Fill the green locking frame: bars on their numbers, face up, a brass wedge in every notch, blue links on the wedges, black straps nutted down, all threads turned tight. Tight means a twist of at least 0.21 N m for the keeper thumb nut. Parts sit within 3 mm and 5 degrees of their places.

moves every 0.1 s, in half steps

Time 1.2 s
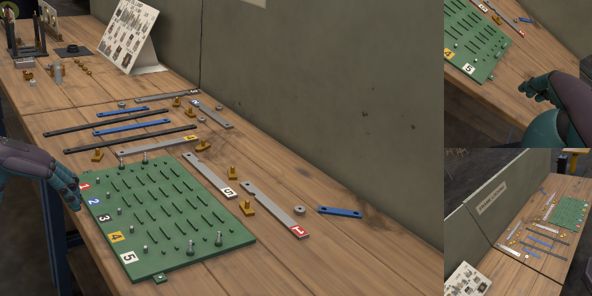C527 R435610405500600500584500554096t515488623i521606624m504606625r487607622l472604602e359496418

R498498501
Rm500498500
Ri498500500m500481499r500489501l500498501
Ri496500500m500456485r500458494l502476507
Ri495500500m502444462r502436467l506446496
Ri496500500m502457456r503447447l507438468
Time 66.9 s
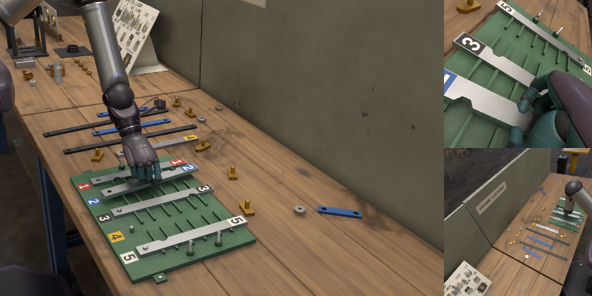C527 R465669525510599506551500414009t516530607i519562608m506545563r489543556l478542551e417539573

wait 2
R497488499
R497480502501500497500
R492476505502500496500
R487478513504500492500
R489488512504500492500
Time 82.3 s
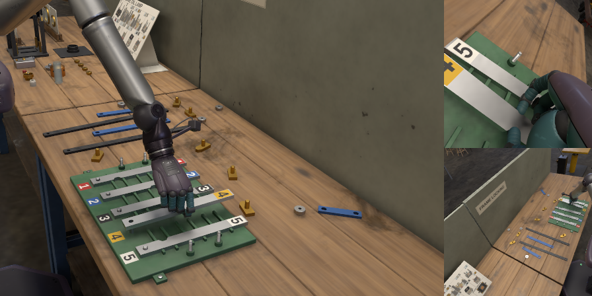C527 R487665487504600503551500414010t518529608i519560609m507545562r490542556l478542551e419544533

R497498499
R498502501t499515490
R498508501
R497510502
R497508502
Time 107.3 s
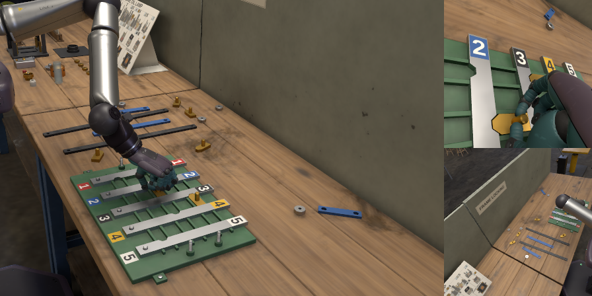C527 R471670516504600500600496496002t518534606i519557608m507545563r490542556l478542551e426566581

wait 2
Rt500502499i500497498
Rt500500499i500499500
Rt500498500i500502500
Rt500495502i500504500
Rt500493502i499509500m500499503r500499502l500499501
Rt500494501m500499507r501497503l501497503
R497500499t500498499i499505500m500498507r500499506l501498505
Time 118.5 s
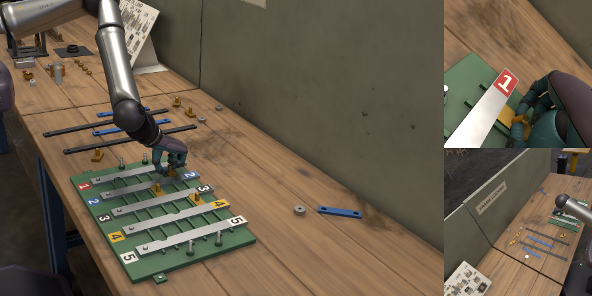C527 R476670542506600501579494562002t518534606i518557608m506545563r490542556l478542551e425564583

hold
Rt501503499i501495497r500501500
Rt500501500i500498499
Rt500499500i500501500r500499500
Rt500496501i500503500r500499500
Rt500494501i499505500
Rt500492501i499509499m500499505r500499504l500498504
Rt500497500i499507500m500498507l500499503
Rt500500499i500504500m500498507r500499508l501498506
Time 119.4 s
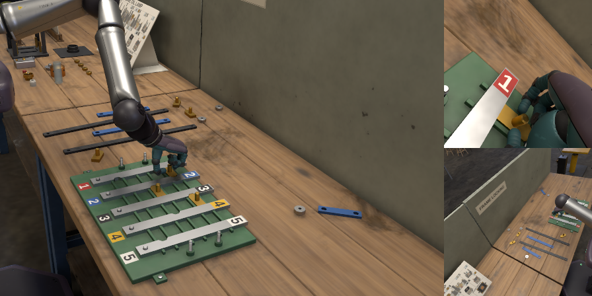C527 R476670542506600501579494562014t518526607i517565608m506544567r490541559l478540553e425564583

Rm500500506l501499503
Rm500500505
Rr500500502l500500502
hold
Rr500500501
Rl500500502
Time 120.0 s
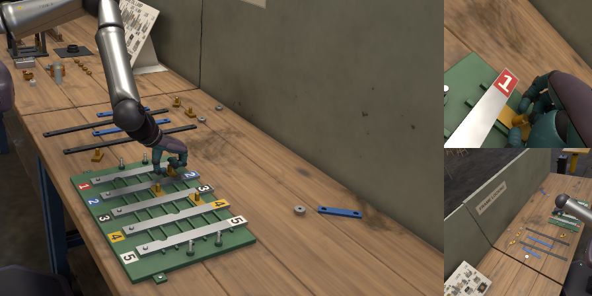C527 R476670542506600501579494562012t518528606i518566608m506543574r490540566l478539559e425564583

hold
R497494499
R497484499
R498466501
R499446503
R500440514500498500500t500499500
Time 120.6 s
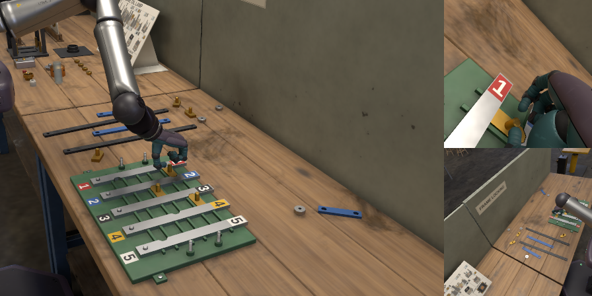C527 R476664542506600501579494562012t518528606i518566608m506543574r490540566l478539560e424561583

R500450533500494500500
R502468561500490500500
R504484590500484500500e471486550
R506494615499480503500e465492564
R506498633499478503500e460494570
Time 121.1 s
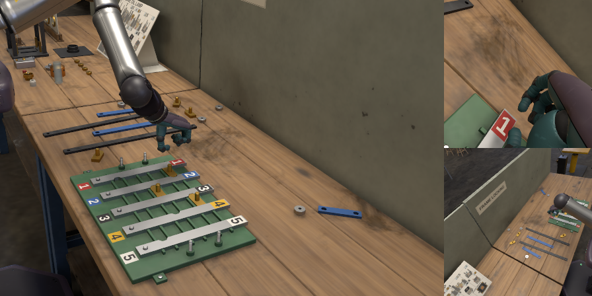C527 R477659558505600501572495569012t518527606i518566608m506543574r490540566l478539560e418555591

R507498642499476503500e457492566
R506498647501476502500e458494561
R507498649500476500500e457498559
R507498649498476501500e460502555
R507498646498476501500e462506551
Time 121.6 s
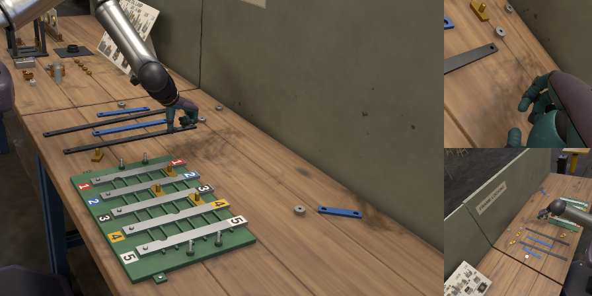C527 R479659589504600501560497580012t518527606i518566608m506543574r490540566l478539560e410554604

R507498646499476503500e466510546
R507498646499476503500e468514542
R507498646499476503500e471520540
R507498646498476501500e475522535
R507498646500476500500e480528532
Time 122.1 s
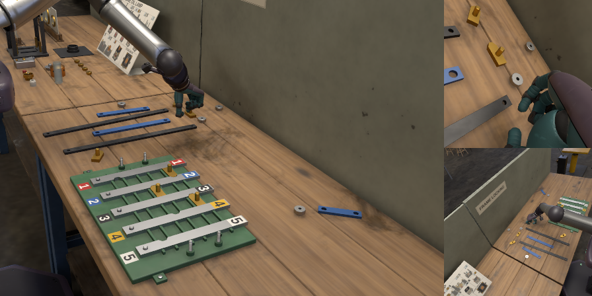C527 R481659620502600501545499589012t518527606i518566608m506543574r490540566l478539560e403557614

R507498646500474500500e487536528
R506500644500474500500e489544527
R505506635498476501500
R504516619498480501500
R504520593501486502500
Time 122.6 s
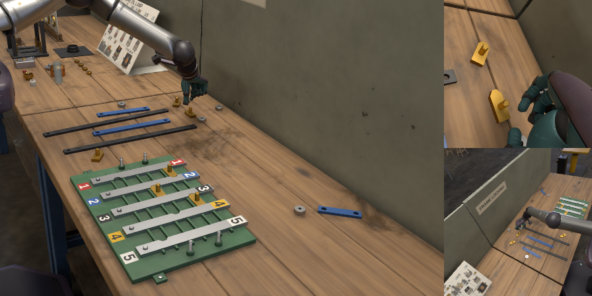C527 R483661648500600499529501596012t518527606i518566608m506543574r490540566l478539560e401565619

R502522565501490502500
R501516538502494499500
hold
hold
R500498500
hold
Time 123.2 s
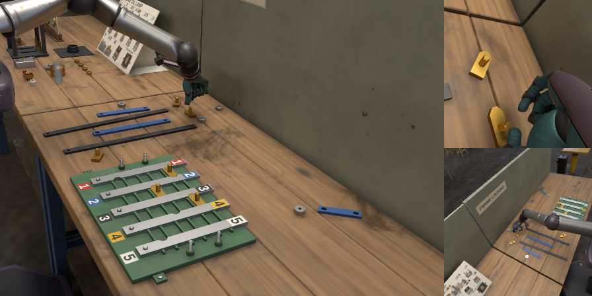C527 R483664655501600500525500597012t518527606i518566608m506543574r490540566l478539560e402571619

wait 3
R499498496
R501498494
hold
hold
R501498497
hold
hold
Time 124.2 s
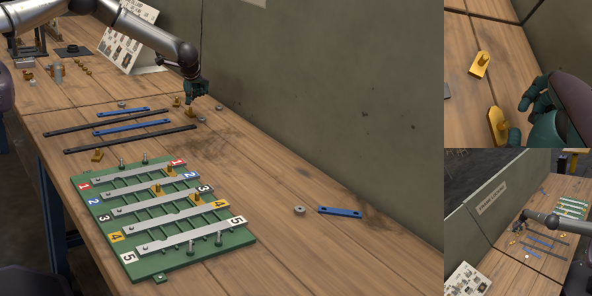C527 R484664655501600500525500597012t518527606i518566608m506543574r490540566l478539560e402571619

R499508498
R497522499
R497540499
R496548498501498502500e511542498
R498544497e509538496
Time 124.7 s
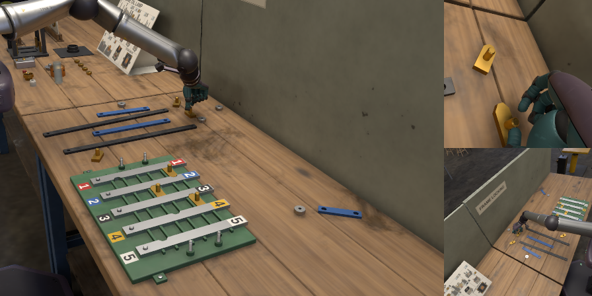C527 R484669655500600500525500597012t518527606i518566608m506543574r490540566l478539560e404574618

R498532497
R499518498
hold
hold
R499498498t500505500i500495500
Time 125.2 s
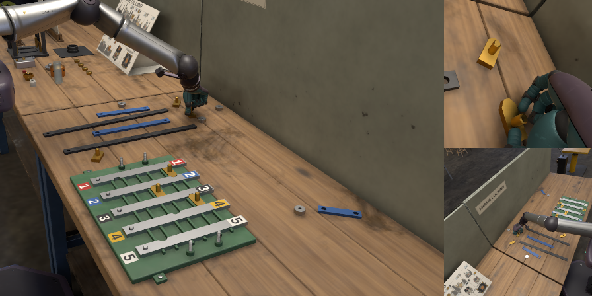C527 R484673655500600500524500597012t518527606i518566608m506543574r490540566l478539560e405578618

hold
Ri500495500
Ri501495500
Rt500501500i501495500
Rt500502500i501495500
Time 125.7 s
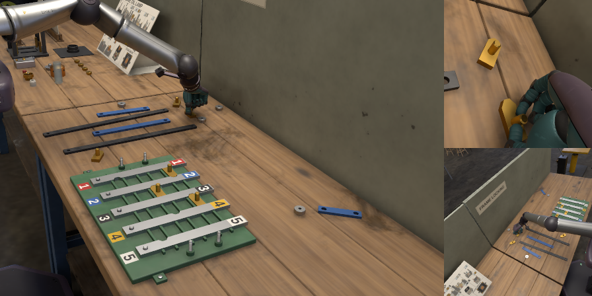C527 R484673655500600500524500597004t518532606i519559608m506543574r490540566l478539560e404578618

Rt500501500i501495500
Rt500500499i500499499
Rt500502498i500497497m500500499r500500499l501500499
Rt500505497i500495496m500500497r500500497l501500497
hold
Rt500505499m500500497r500500497
Ri501494498m500500497r500500497l501500498
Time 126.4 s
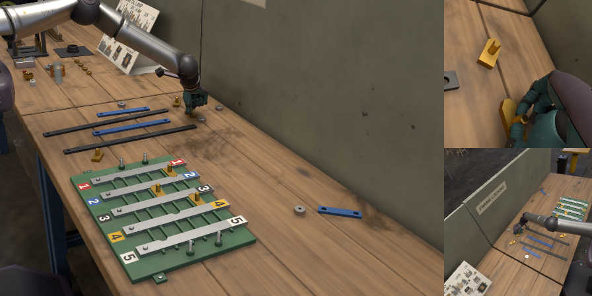C527 R484673655500600500524500597001t518534606i519557608m506543571r490540563l479539557e404578618

Rm500500497l501500498
Rt501504498m500500497r500500497l500500498
Rm500500497r500500497l500500498
hold
R499496496500502500500m500500497r500501497l500501498
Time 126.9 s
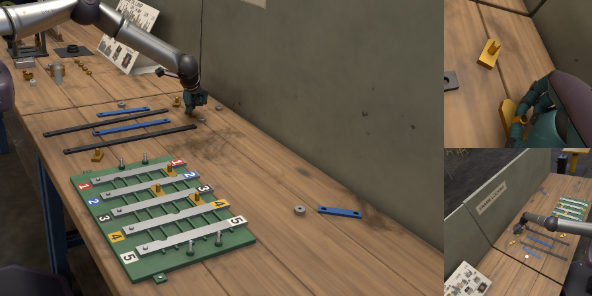C527 R484673655500600500524500597001t518534606i518556608m506544566r491540559l479539553e404578618

R498488494
R498472482500510500500
R499450465499520498500m500501498r499501499l500501499
R498434439497534499500
R498428413497550499500e458420516
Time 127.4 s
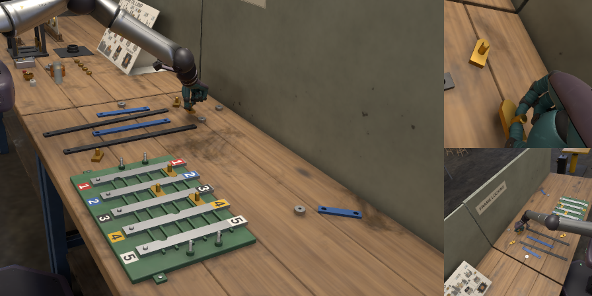C527 R483666649500600500537500593002t518534606i518556609m506544563r490542557l478541552e402570619

R496440385496564501500t500504498r500502499l500501499e455426515
R497460364494578499500
R498480348494586499500
R498492341493590500500e473466506
R499498338494592502500e482480505
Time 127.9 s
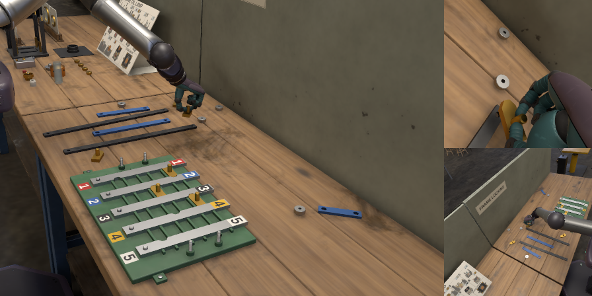C527 R483659620499600496581503558002t518534606i518556609m506545563r490543556l478542551e394557622

R497498339494592502500
R497498339494592502500
R499498338493592504500e507496493
R501498337493592504500e514512496
R501498337495592503500e519532500
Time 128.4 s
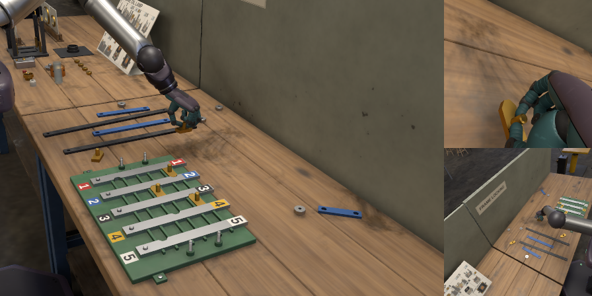C527 R482659587493600495600506496002t518534606i518556609m506545563r490543556l478542551e393555621

R501500337495592503500e522558507
R501500337496592505500e527582509
R501500337496594505500e535598503
R501498337497594507500e549602487
R499498338497592507500e558600472
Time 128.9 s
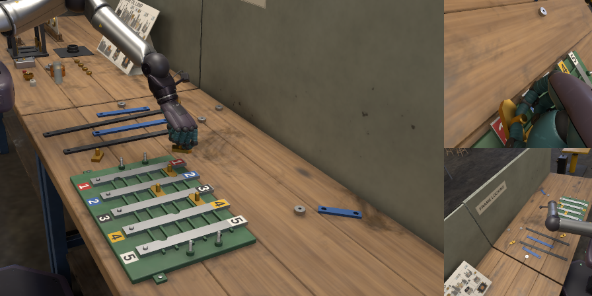C527 R481659555488599500576509435002t518534606i518556609m506545563r490543556l478542551e399569621

R498498336499592506500e573592447
R498500336499592506500e578580430
R498498336501592504500e587562407
R496498337501592504500e586550391
R495498343503590505500e584544376
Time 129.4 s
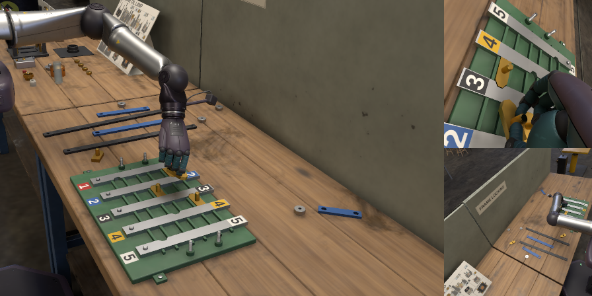C527 R481659521487599509519511403002t518534606i518556609m506545563r490543556l478542551e416584606

R494506356502582503500
R495516376502570503500
R496520407501552502500
R496522436501536502500
R496518462502522499500
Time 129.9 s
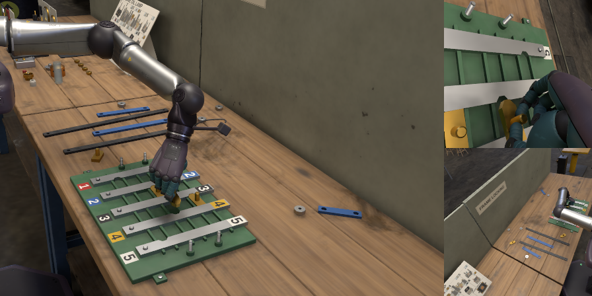C527 R480663500490598516477513404002t518534606i518556609m506545563r490543556l478542551e427591582

hold
hold
hold
R497498499500500500500t499504498i501494496
hold
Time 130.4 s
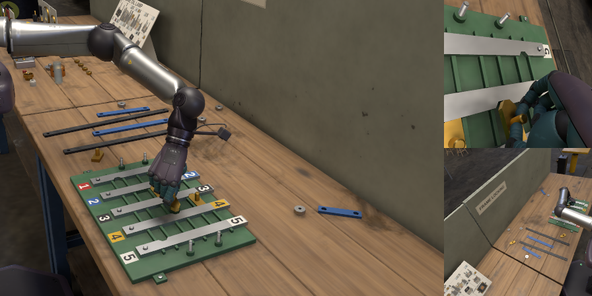C527 R480664498491598516474514404001t518534606i518556608m506545563r490543556l478542551e428592579

hold
R498498501497496502500
R497500502492492503500
R498506504491490504500
R497510502491492504500
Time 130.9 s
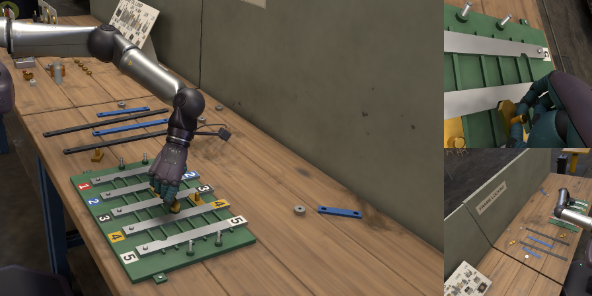C527 R480665498488599512477509403001t517534606i518556608m506545563r490543556l478542551e428593581

R497510499494494502500
R501508497
R499506496
R501506497496500498500
R499506498492500496500
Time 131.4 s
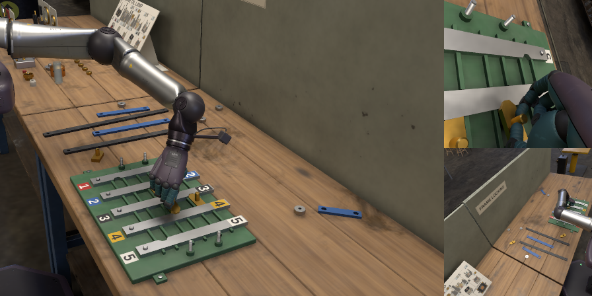C527 R480667498488599509479507402001t517534606i518556608m506545563r490543556l478542551e427595581

R497508502488500493500
R495508503485500491500
R496510505481500489500e478536539
R494508506480500487500
R494508506483500489500
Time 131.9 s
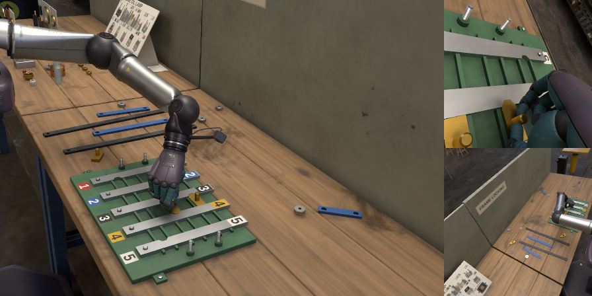C527 R480669498495600497479496402001t517534606i518556608m506545563r490543556l478542551e424601588

R495504503488500493500
hold
hold
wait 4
R497498502
hold
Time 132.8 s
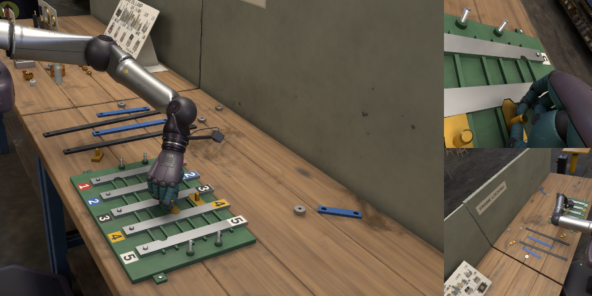C527 R480670499497600494479493402001t517534606i518556608m506545563r490543556l478542551e422603591

hold
hold
Rt500502499i501497498
Rt500499500i500499500
Rt500498500i500502500
Rt500495502i499504500
